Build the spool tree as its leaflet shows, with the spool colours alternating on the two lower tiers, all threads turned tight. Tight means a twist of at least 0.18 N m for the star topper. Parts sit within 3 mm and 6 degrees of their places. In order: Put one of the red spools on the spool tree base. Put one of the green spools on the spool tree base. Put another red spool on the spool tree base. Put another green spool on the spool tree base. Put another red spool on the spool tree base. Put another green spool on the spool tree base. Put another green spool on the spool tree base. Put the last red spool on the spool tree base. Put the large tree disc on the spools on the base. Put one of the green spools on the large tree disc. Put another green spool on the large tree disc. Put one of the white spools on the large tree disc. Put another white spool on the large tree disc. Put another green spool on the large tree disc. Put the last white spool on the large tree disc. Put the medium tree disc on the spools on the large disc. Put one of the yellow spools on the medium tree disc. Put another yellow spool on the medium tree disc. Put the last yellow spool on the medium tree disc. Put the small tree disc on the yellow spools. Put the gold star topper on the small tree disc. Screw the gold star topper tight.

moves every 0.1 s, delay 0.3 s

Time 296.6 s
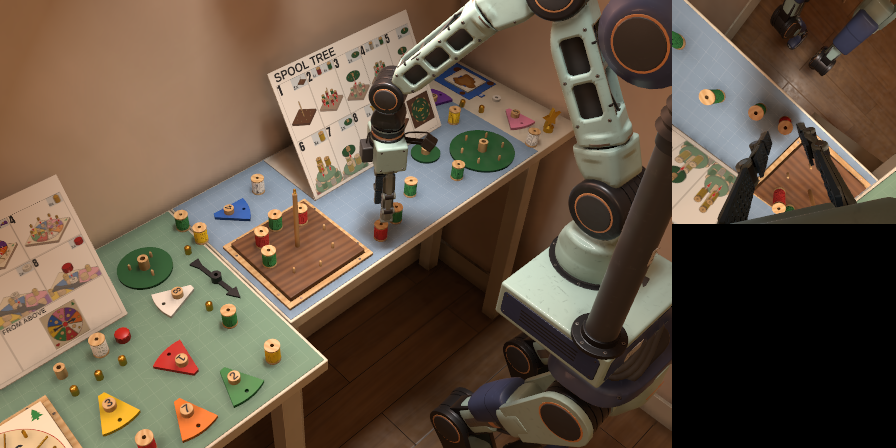C544 R525756531499600500517500401046e585626509

hold
R499507499
R499515499
R499522499500501499500
R500525499
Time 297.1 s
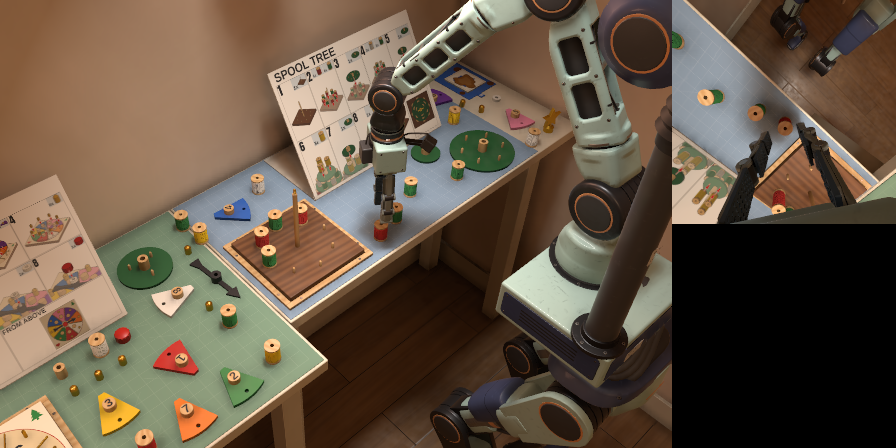C544 R525757531500600500517500401046e584626509

R500520499
R500513500
R500505500
hold
R500500500
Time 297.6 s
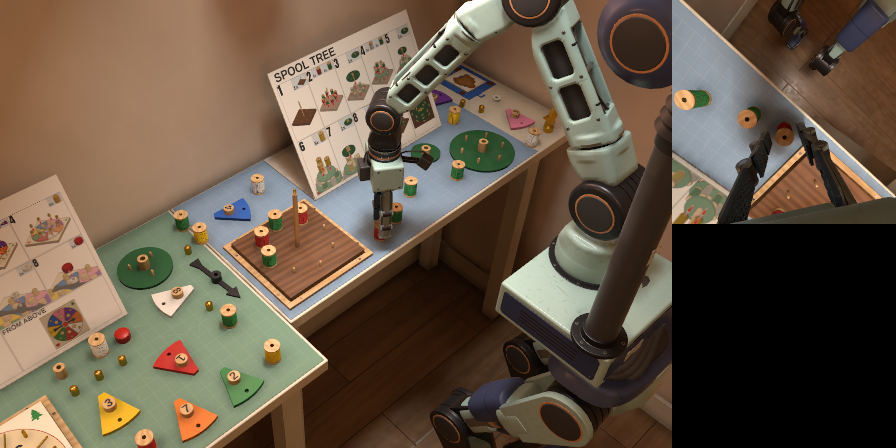C544 R525768530501600500516500401046e578631513

hold
R500500500500500500478
R500500500
R500501499500499501500
hold
R500499500500500500500
